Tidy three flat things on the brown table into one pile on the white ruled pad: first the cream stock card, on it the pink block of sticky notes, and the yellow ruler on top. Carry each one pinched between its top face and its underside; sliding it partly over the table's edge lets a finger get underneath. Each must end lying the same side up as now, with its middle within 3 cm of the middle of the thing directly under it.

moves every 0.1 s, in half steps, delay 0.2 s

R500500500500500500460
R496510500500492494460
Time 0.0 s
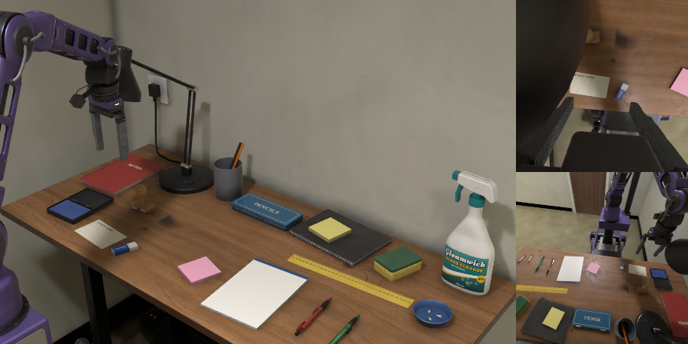C526 R411672619500600500575499434080e387578540

R492524501501478488460
R488534503501470482460
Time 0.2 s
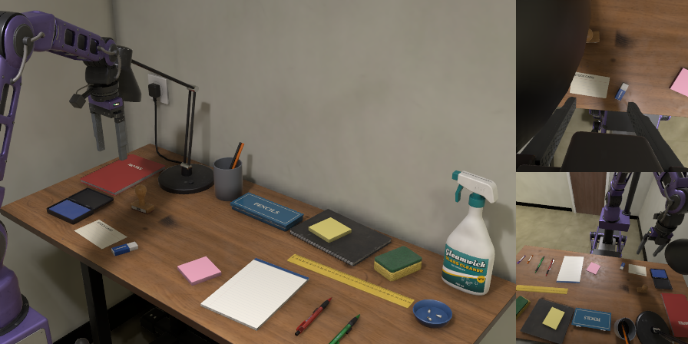C526 R411672619501600500576499435066e387578540

R490536503501468480460
R488536503501468480470
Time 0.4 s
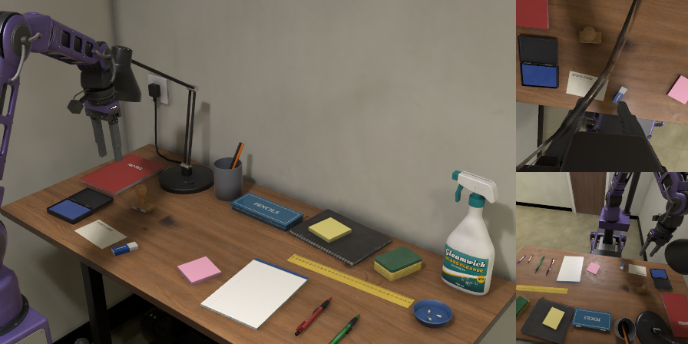C526 R410676619508600501583493445030e386578540

R490536501501468480500
R490538501501468480500
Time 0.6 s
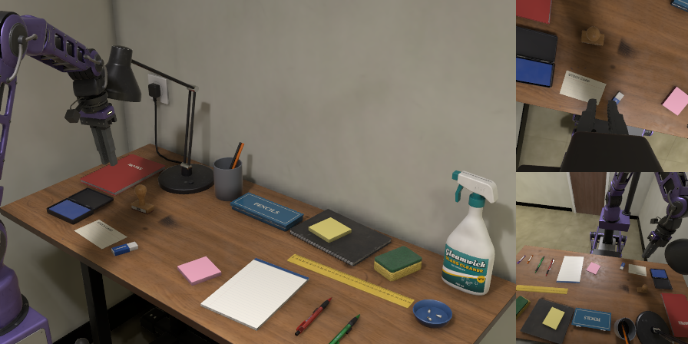C526 R408680619515599502589487455001e384578541

R492536501501468480500
R492538501499468480500
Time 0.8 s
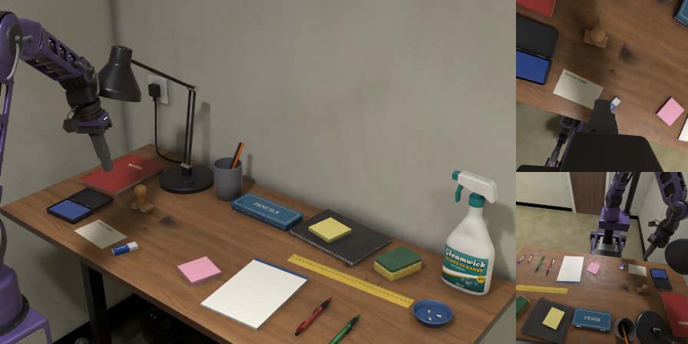C526 R407684619522597505592481466000e382578541

R492536501501470480500
R492538501501468482500
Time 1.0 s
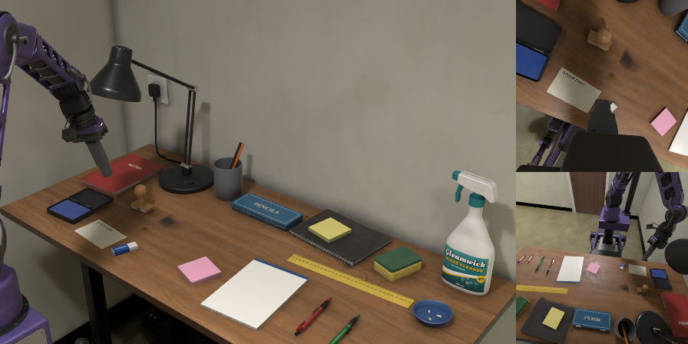C526 R406688620529595508594474478000e380578542

R492536501501468482500
R492538501501468480500
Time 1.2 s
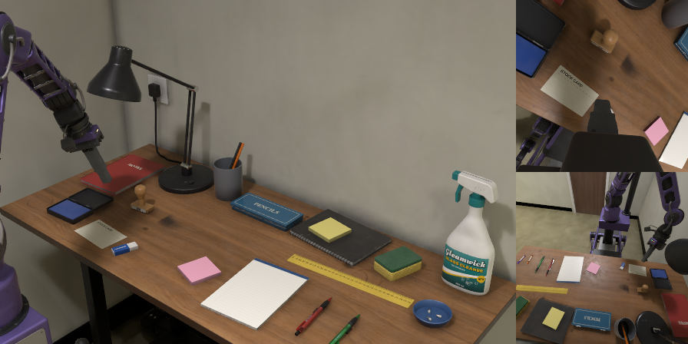C526 R405692620534593512594467489000e378578543

R492536501501468480500
R494538502501468480500
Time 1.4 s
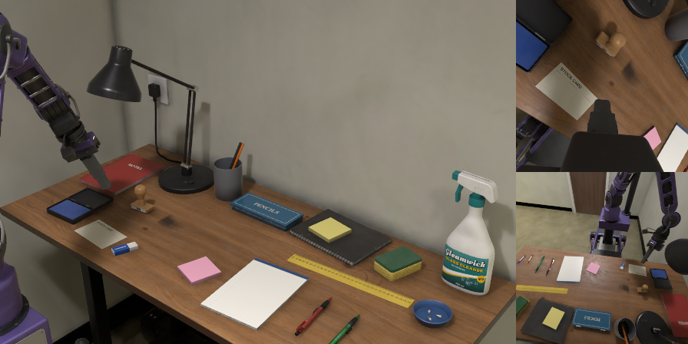C526 R405696620539591517592461500000e375579545

R494538502501468480500
R492536501501468480500
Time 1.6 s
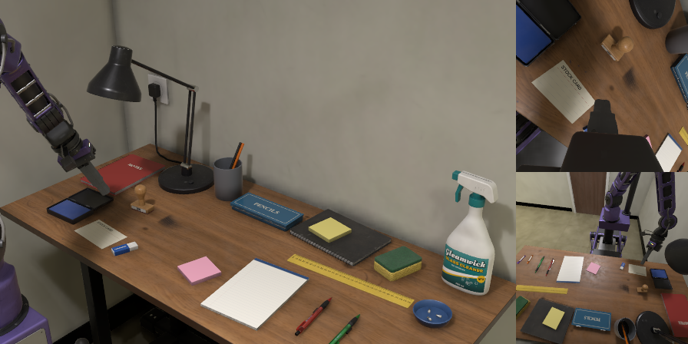C526 R404700620543587522588454511000e372580546

R494536502501470480500
R494536502501470480500
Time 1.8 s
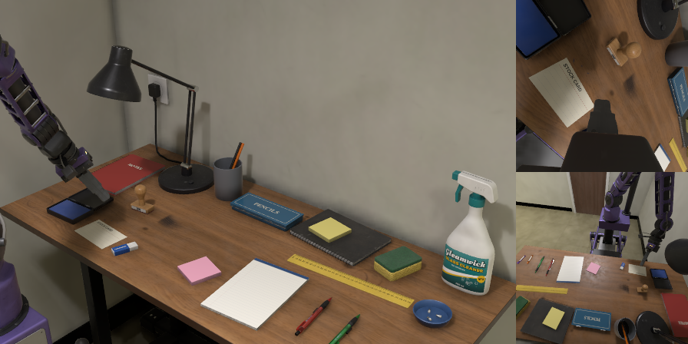C526 R403704620546585527584449519000e370581548

R496536502501468480500
R496536502499468480500e462526525
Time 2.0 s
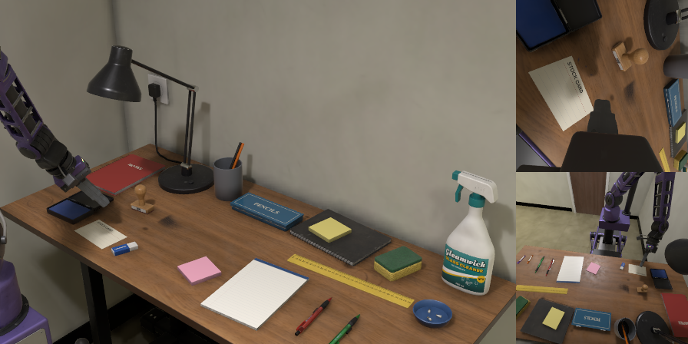C526 R402709621549580534576442530000e362584551

R496538500499468480500e482526529
R496538502501470482500e496528532
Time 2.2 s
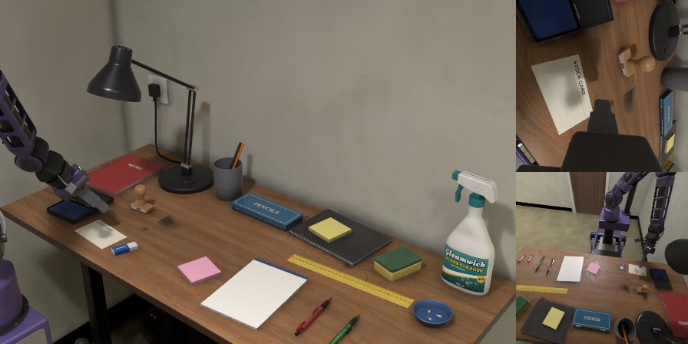C526 R402713621550577539567436539000e358587554

R494540504501472484500e502530534
R496530502501480490500
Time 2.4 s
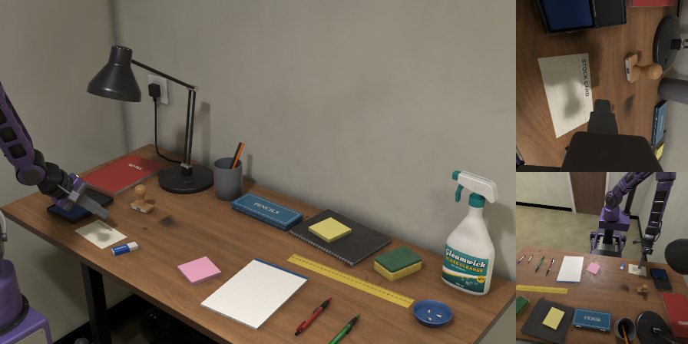C526 R401717621551573545558432546000e357590557

R498512502502492496500
hold
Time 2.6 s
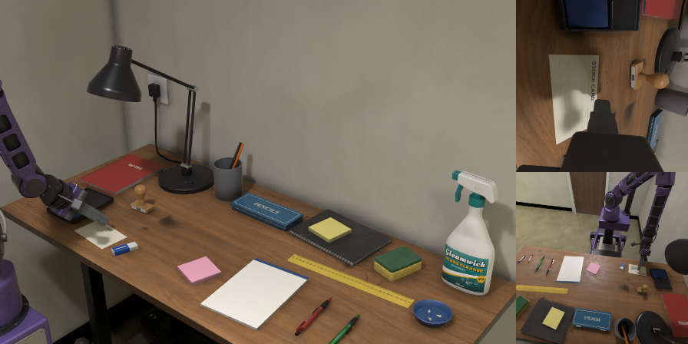C526 R401721621550571549551430550000e358593560

hold
R500504500
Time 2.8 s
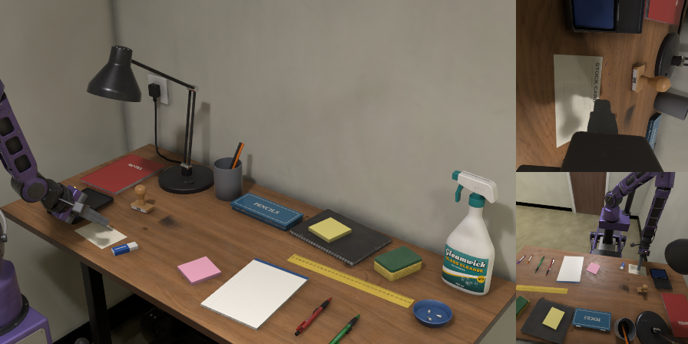C526 R401721621550571550550429550000e358593561

R498516502
R496528506
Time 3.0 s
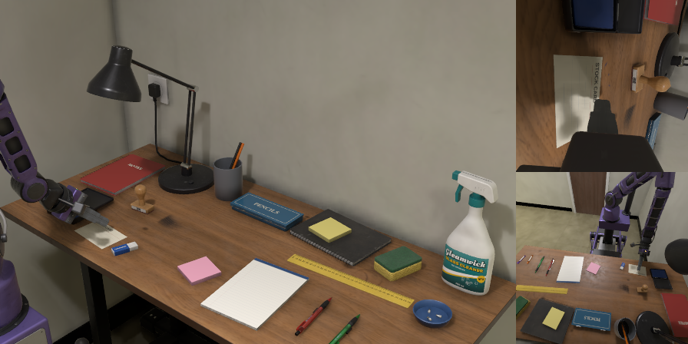C526 R401721621550571550550429550000e358593561

R496526504
R494518500
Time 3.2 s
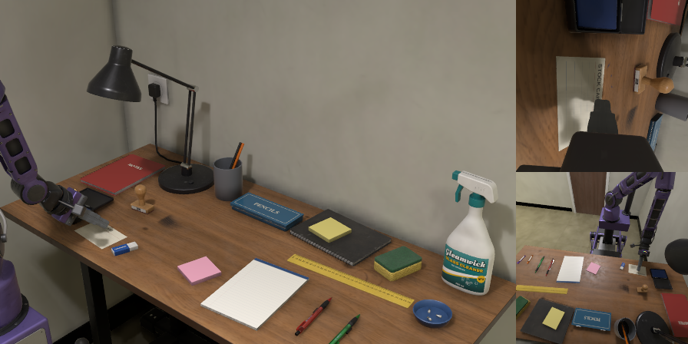C526 R400723621550571550550429550000e358594562

R485508487500498500500
R468508470498498500500
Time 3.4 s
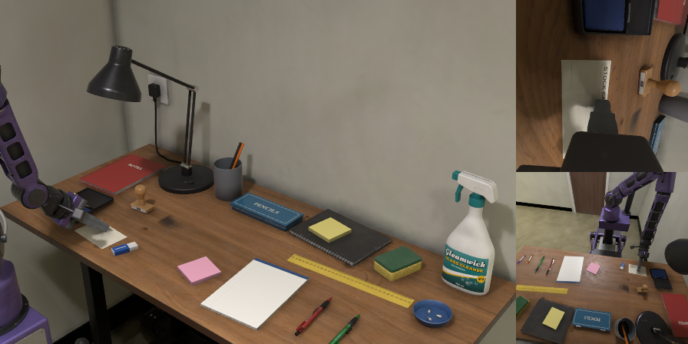C526 R400725622550570550550429549000e358597564

R451508452e469494486
R444510444e463492481
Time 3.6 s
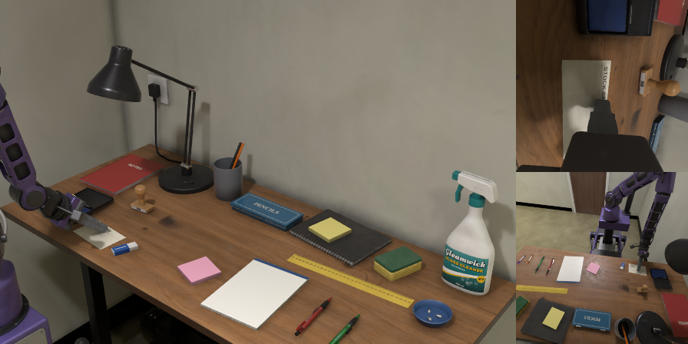C526 R397725619551570551549428549000e357596564

R446510446e469494484
R455510453e477494486
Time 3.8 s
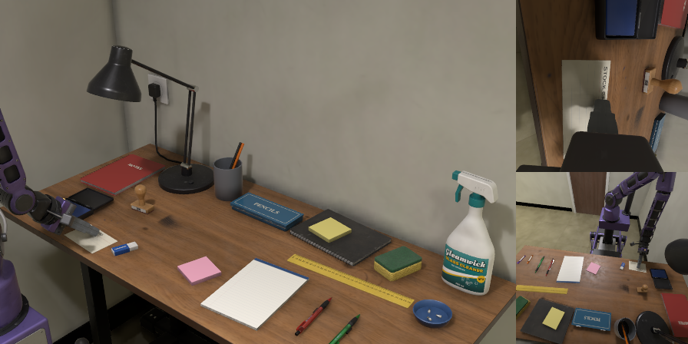C526 R392725614551569551549428549000e353596562

R472510470e486496493
hold
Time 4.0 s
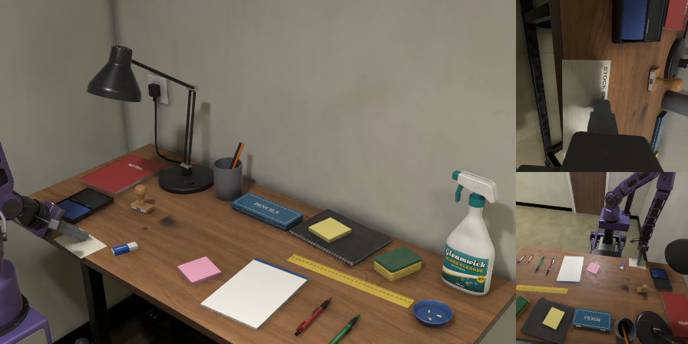C526 R387725609551569551549428549000e350595560

R494508494
hold
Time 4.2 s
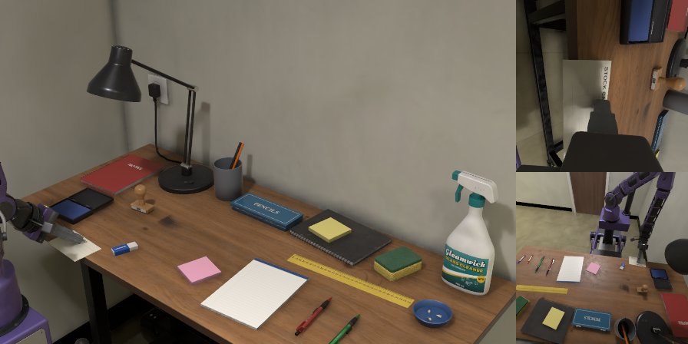C526 R386725608551569551549428549000e349595560

R494506494
R494494494502498496500
R493484491511500489500
R481482481519500481500
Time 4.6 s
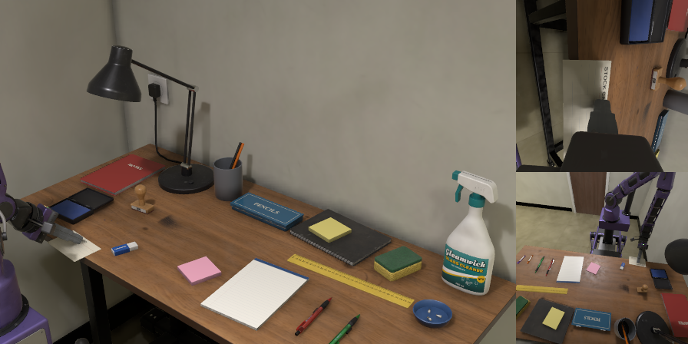C526 R386725608551569551549428549000e348595559

R466490466524500478500
R459494457526500474500
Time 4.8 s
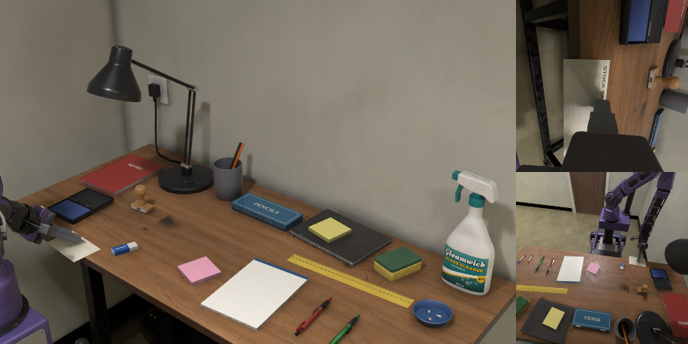C526 R385723607554563555545423545000e344597560

R461494459526500474521
R468500468526500474500e408576498
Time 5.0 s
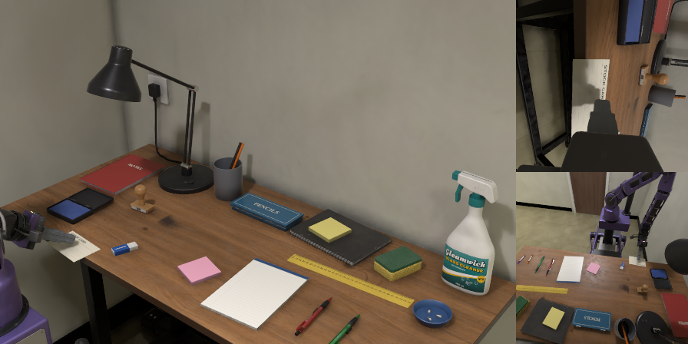C526 R380722603559553560537415538000e335603560

R478506476526500476500
R487514487526500476500
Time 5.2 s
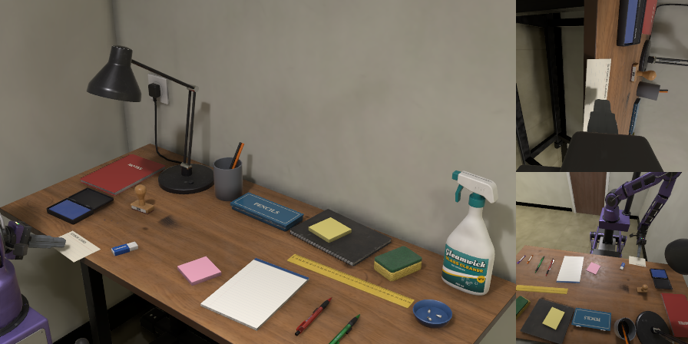C526 R376722598564541565529409529009e325611560

R494520496526500476500
R506522506524500476500
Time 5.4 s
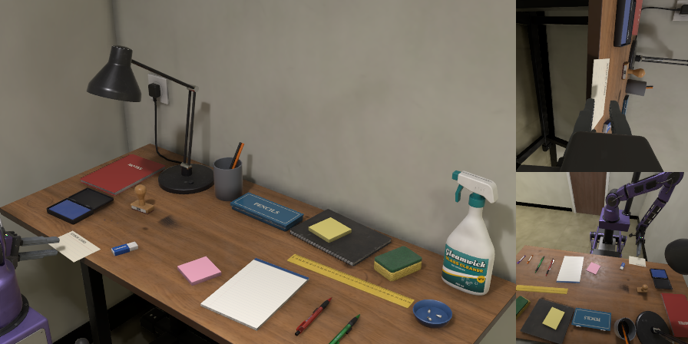C526 R374723596567528568520404520021e318621560

R519518517522500477500
R528510528517500483500
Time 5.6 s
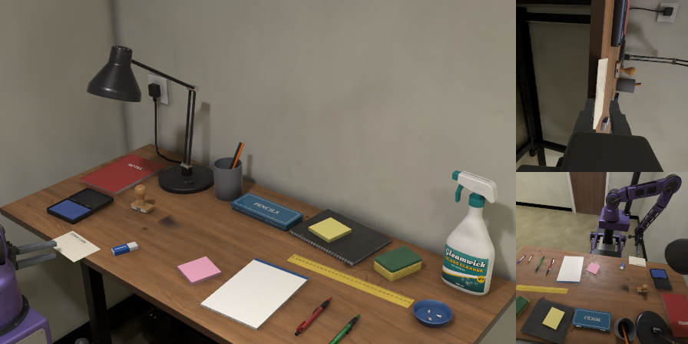C526 R374725596569516571511401511021e313632561

R530504532511500491500
R521502521504500496500
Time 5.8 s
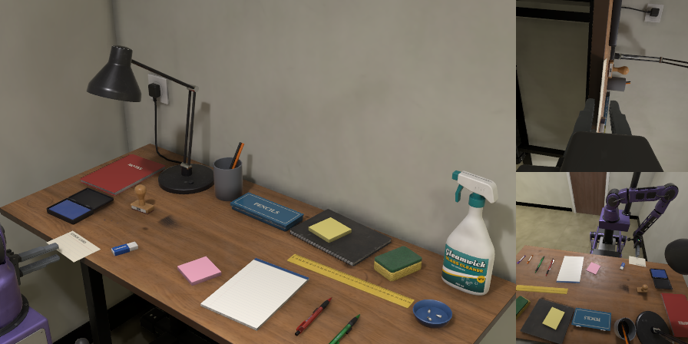C526 R377727599570505571503400504021e311640563

R509500509
hold
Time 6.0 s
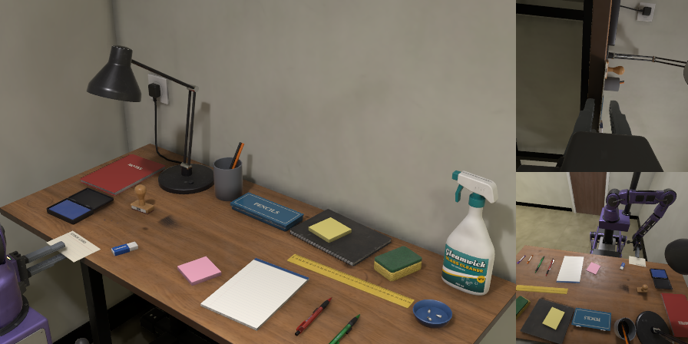C526 R380727602570500571500400500021e312642564

R500500500
R498500498500500500479
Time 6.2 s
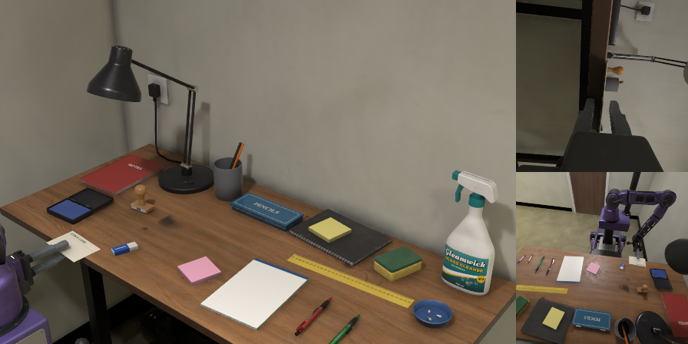C526 R380727602570500571500400500021e312643564

hold
R500500500
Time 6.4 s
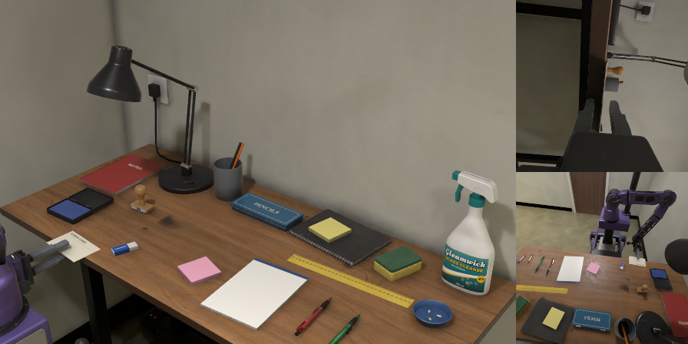C526 R380727602570500571500400500021e312642564

hold
R500498500
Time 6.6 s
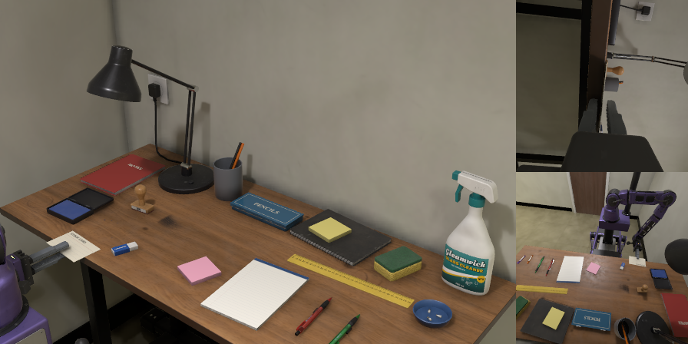C526 R380727602570500571500400500000e312642564

R500482500
R504462496500502502500
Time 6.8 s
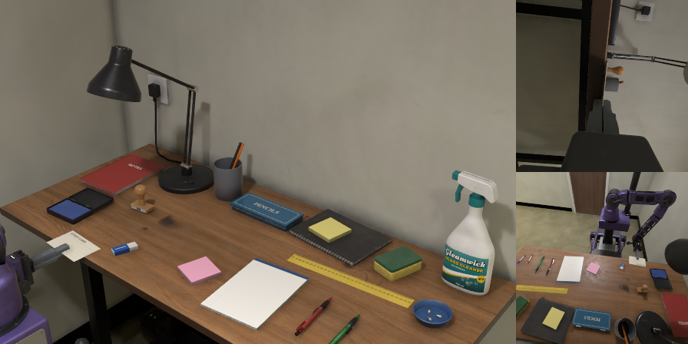C526 R380727602570500571500400500000e312642564

R529452486496510504500
R558452474491520507500
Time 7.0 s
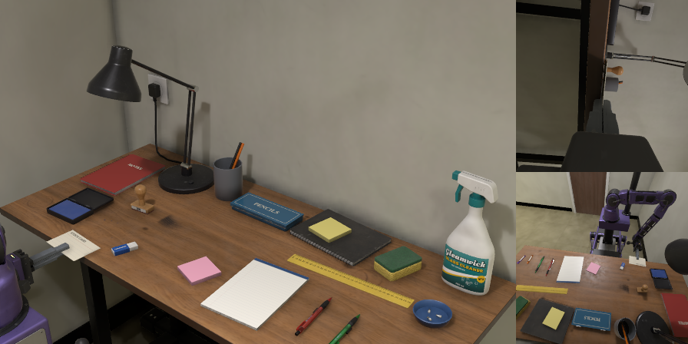C526 R380724602570500571500400500000e313638564

R581458464491526511500
R593466456491528513500
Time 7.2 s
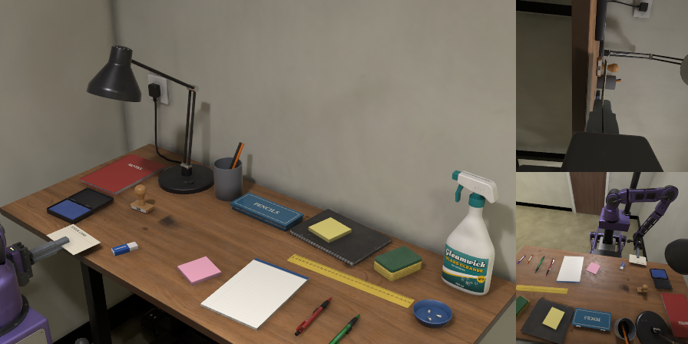C526 R384719600574503568502400502000e317630564

R599474455491530513500
R603480455491530513500
